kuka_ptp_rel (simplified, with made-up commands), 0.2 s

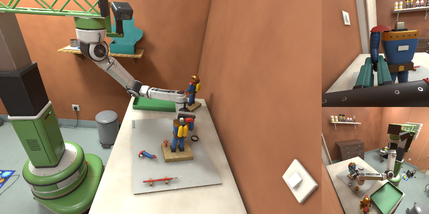R joints -40 37 73 91 56 55 73, 813 -283 162, -4 -100 7, -99 5 12, 14. Torso joints 506. Base. Camera 568 -934 699, 12 84 -53, 99 -10 6

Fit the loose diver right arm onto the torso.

PTP_REL {A1 0.15, A2 -0.15, A3 -0.11, A4 -0.45, A5 -0.06, A6 0.22, A7 0.41}
GRIP(0.0)
